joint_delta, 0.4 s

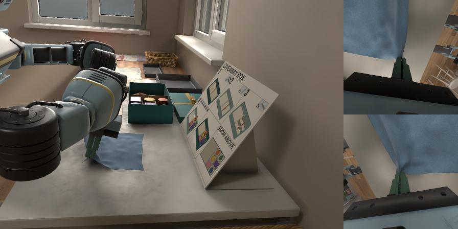R joints 122 27 -85 101 103 -95 -15, 456 -80 45, -26 4 -97, 97 1 -26, 2. L joints 121 40 -82 115 104 -95 -13, 420 137 55, -25 -8 -97, -97 0 25, 2. Torso joints 265. Base. Camera 552 -815 444, 15 92 -35, 99 -14 7

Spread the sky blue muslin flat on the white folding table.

R486502495506500504504501 L486497481508491506510501 B500500500
